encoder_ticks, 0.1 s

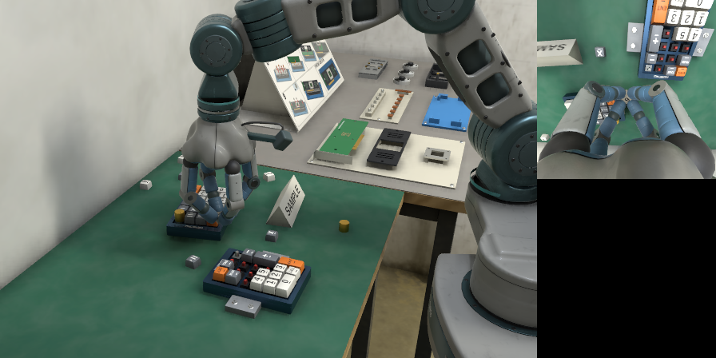R joints 97 -100 29 82 1 68 -26, 481 -144 68, 1 -1 -100, 88 47 0, 11, tips 0 -15 156, 15 0 156, 0 15 156, -15 0 156. Torso joints 528. Base. Camera 405 638 530, 0 -89 -46, -100 -1 1
3149,911,2383,2980,2063,2825,1750,11,0,-15,156,15,0,156,0,15,156,-15,0,156,528,0,0,2048

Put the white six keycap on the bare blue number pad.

3209,794,2347,3037,2047,2810,2050,0,0,-9,153,7,0,151,0,5,151,-6,0,151,528,0,0,2048
